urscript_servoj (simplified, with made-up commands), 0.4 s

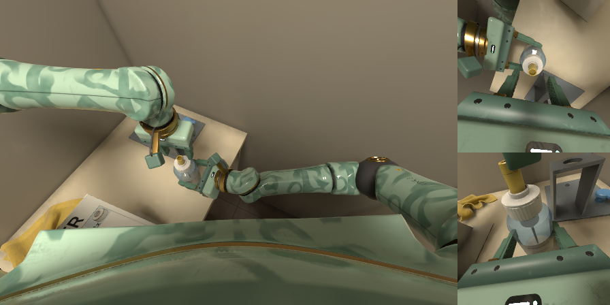R joints 43 24 -96 105 -15 -27 71, 324 118 62, 35 86 -37, 93 -38 0, 68. L joints 88 38 -97 128 110 -102 -69, 336 123 175, 1 0 -100, 22 98 0, 56. Torso joints 390. Base. Camera 113 -3 587, 47 -2 -88, -4 -100 0
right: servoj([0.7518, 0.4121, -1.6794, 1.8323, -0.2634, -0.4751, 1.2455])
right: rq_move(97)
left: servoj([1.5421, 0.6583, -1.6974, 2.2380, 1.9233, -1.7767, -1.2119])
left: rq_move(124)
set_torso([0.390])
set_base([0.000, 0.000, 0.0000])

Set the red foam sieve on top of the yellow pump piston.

right: servoj([0.7525, 0.4118, -1.6801, 1.8319, -0.2622, -0.4754, 1.2458])
right: rq_move(111)
left: servoj([1.5992, 0.6332, -1.7140, 1.9805, 1.9531, -1.8145, -1.1609])
set_base([0.000, 0.000, -0.0002])
